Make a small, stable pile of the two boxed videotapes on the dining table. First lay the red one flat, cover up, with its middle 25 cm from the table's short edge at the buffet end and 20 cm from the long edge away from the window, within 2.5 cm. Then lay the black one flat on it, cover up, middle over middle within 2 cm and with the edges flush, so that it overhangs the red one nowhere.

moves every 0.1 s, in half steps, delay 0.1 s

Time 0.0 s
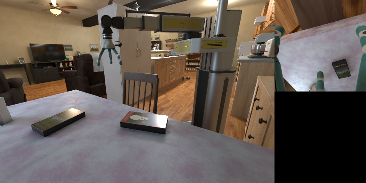C517 R454515468501600500512500401142t500418647i571541647m429541647e477453476

hold
R505500491498496503500
R514500478495492509500
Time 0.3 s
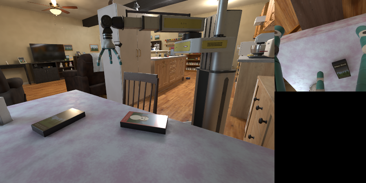C517 R454515468500600500512500401142t500418647i571541647m429541647e477453476

R529498457493484515500
R541496436489476522500
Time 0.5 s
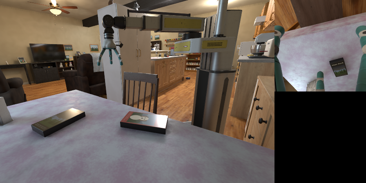C517 R456515465496600498516498401142t500418647i571541647m429541647e480453476

R551492421488470523500
R556490412488466523500
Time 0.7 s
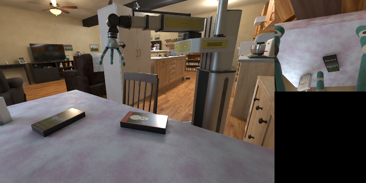C517 R461514457489599493527496404142t500418647i571541647m429541647e488453472

R556490408490464520500
R557492406492464516500
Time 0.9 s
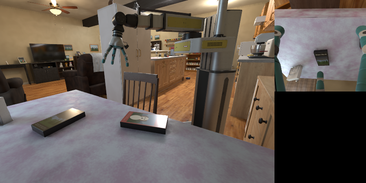C517 R467513447482598487539495408142t500418647i571541647m429541647e498453468

R556494405495466511500
R556496405498466508500
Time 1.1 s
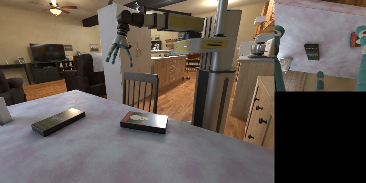C517 R473512437478596483551496414142t500418647i571541647m429541647e506453462

R556498405500464504500
R555500407502464504500
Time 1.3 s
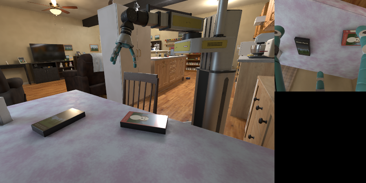C517 R479512427478596480562497422142t500418647i571541647m429541647e511453455

R555502407505464503500
R556502405505466503500
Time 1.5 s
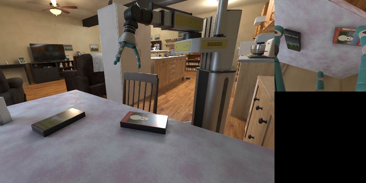C517 R485512417480596479572500431142t500418647i571541647m429541647e515453448

R556502405505466503500
R556500405505466503500
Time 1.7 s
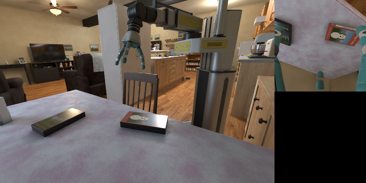C517 R491512406481596478580502440142t500418647i571541647m429541647e519453439

R552500410504466505500
R549498415502468508500
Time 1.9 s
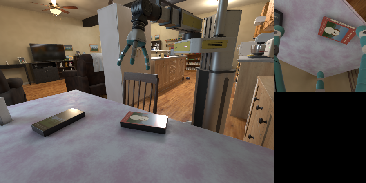C517 R497512396482596478587505451142t500418647i571541647m429541647e523453430

R540496431500474507500
R529498452499482506500
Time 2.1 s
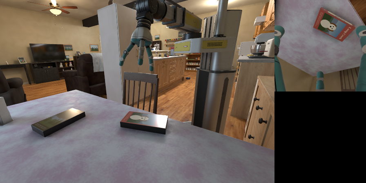C517 R502512388482596477592508462142t500418647i571541647m429541647e528453423

R516498474498490503500
R506498490
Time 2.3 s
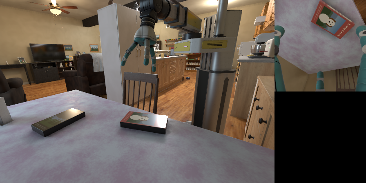C517 R505512383481595476594510467142t500418647i571541647m429541647e531453419

hold
hold
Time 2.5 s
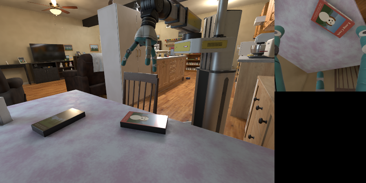C517 R505512382481595475594510467142t500418647i571541647m429541647e531453418

hold
R499502502
R500512500e500510500
R500524500e501524498
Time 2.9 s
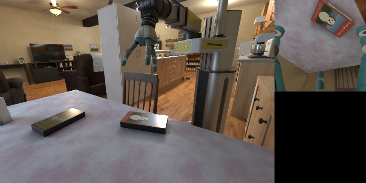C517 R505512383481595475594510467142t500418647i571541647m429541647e531453418

R500536500e500536500
R500548500e499542497
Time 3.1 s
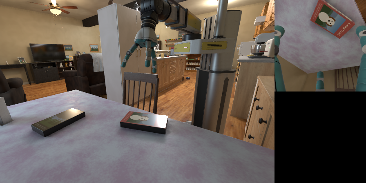C517 R505514382481595475594510467142t500418647i571541647m429541647e531456418

R500556500e496544495
R500556500e496544495
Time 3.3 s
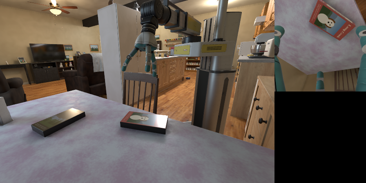C517 R505519383482595475594510467142t500418647i571541647m429541647e531460418

R500556500e499544497
R500556500e499544497
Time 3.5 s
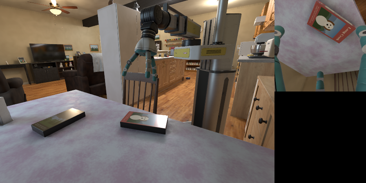C517 R505524382482595476594509467142t500418647i571541647m429541647e531466417

R500556500e498544499
R499558502e498544499
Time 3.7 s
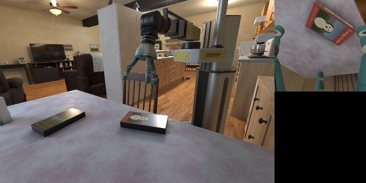C517 R505529382482595476594509467142t500418647i571541647m429541647e531471417

R499556502e500544500
R500556500e501544498
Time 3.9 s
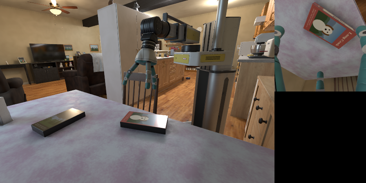C517 R505534383482596476594509467142t500418647i571541647m429541647e531475417

R502556501e501544498
R500556500e499544497
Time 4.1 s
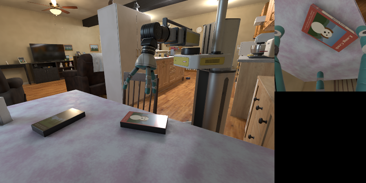C517 R505539383482596476594509467142t500418647i571541647m429541647e531480417

R500554500e499544497
R500554500e500544500
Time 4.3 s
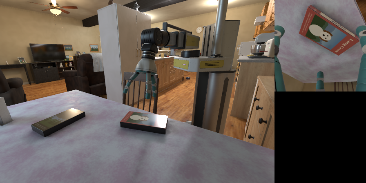C517 R505544383482596476594509467142t500418647i571541647m429541647e531485417

R500548500e502544501
R500538500e502540504
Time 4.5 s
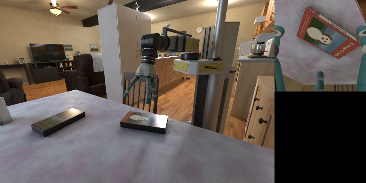C517 R505549383482595476594510467142t500418647i571541647m429541647e531490417

R500524500e502524501
hold
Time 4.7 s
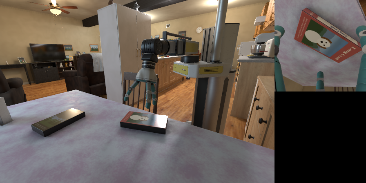C517 R505554382481595475594510467142t500418647i571541647m429541647e531495418

hold
hold
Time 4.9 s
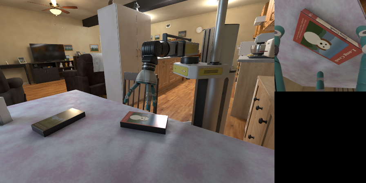C517 R505555382481595475594510467142t500418647i571541647m429541647e531496418

hold
R498502496505500496500
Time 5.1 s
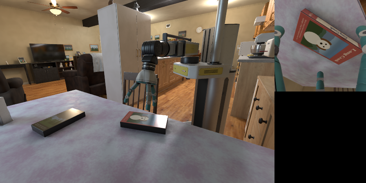C517 R505555382481595475594510467142t500418647i571541647m429541647e531496418

R492506490510500492500
R484510483516500489500
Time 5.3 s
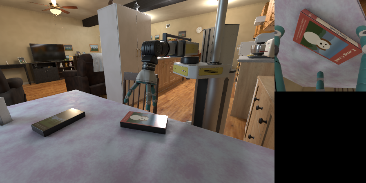C517 R505555382482596476594509467142t500418647i571541647m429541647e530496417

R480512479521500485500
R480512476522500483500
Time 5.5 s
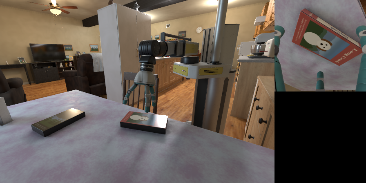C517 R504556381486597482594507468142t500418647i571541647m429541647e527496412

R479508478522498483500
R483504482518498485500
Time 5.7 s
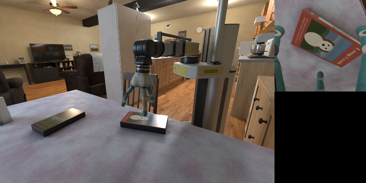C517 R502557378492599490595504468142t500418647i571541647m429541647e521496405

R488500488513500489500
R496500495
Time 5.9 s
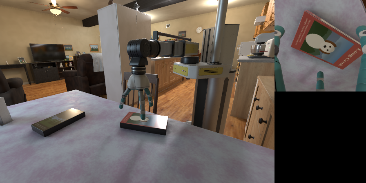C517 R500558377498600497595501469142t500418647i571541647m429541647e516496399

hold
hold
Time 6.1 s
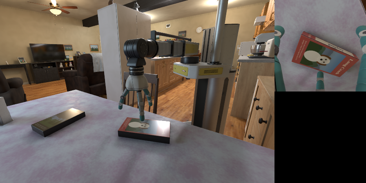C517 R499558376500600500595500469142t500418647i571541647m429541647e514496396

R499500495
R498500468500496500500
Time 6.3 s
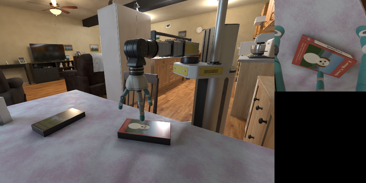C517 R499558376500600500595500469142t500418647i571541647m429541647e514496396

R498500438500492500500
R496500422500490500500
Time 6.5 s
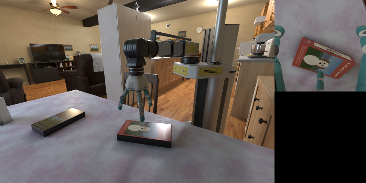C517 R499558373500600500595500470142t500418647i571541647m429541647e514496394

R495500427500490500500
R497500456
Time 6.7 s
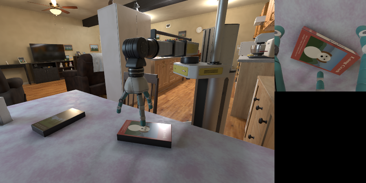C517 R499558365500600500596500474142t500418647i571541647m429541647e513496386

hold
hold
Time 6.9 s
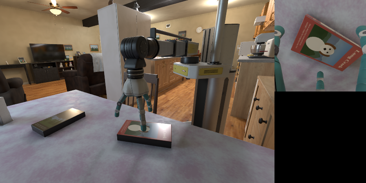C517 R498558359500600500597500476142t500418647i571541647m429541647e512496380

hold
R500500493
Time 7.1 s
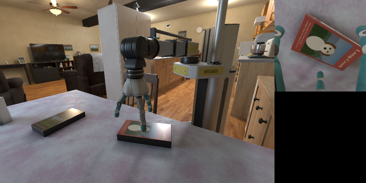C517 R498558359500600500597500476142t500418647i571541647m429541647e512496380

R501500487
R500500484
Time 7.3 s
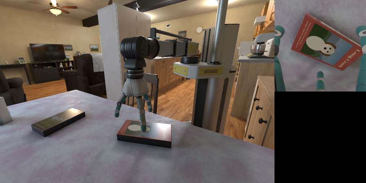C517 R498558359500600500597500476142t500418647i571541647m429541647e512496380

R499500486500502500500
R499500490
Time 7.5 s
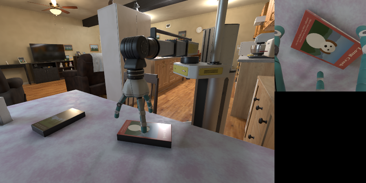C517 R499558357500600500597500476142t500418647i571541647m429541647e512496378

hold
hold
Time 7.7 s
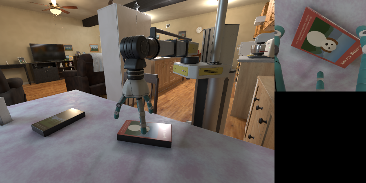C517 R498558356500600500597500475142t500418647i571541647m429541647e512496377

hold
R500504500
R500518500e500518500
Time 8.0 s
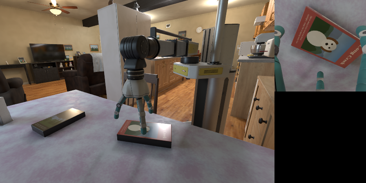C517 R498558356500600500597500475142t500418647i571541647m429541647e512496377

R500534500e500534500
R500546500e500542500
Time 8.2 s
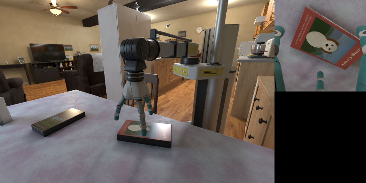C517 R498560356500600500597500475142t500418647i571541647m429541647e512498377

R500548500e500544500
R500544500e500544500
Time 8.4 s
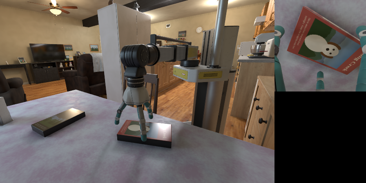C517 R498565356500600500597500475142t500418647i571541647m429541647e512502377

R500530500e500530500
hold
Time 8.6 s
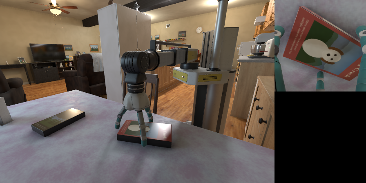C517 R498570356500600500597500475142t500418647i571541647m429541647e512507377

hold
hold
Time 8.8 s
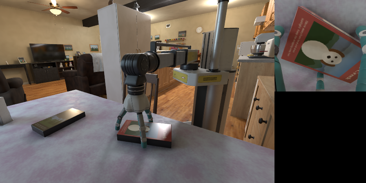C517 R498570356500600500597500475142t500418647i571541647m429541647e512509377

hold
Rt500501500i499500500m501500500
Rt500504500i496498500m504498500
Rt500505500
Rt500505500i496498500m504498500
Rt500504500i497498500m503498500
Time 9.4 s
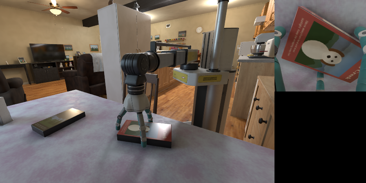C517 R498570356500600500597500475138t500423647i566539647m434539647e512509377

Rt500503500i497498500m503498500
Rt500503500i497498500m503498500
Rt500503500i497498500m503498500
Ri497498500m503498500
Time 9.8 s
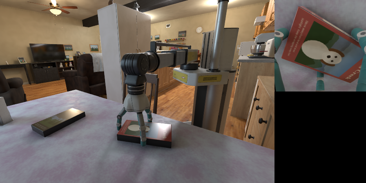C517 R498570356500600500597500475129t500427647i562536647m438536647e512509377

Rt500503500i497498500m503498500
Rt500503500i497498500m503498500
Rt500503500i501501500m503498500
Rt500498500m503498500
Rm503498500
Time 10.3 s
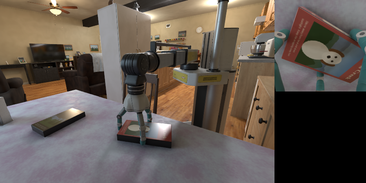C517 R498570356500600500597500475124t500428647i562536647m442533647e512509377

Rt500499500m499501500
Rt500506501i494496501m505498501
Rt500511501i487493502m511494501
Rt500514501i483490502m516491501
Ri485492502
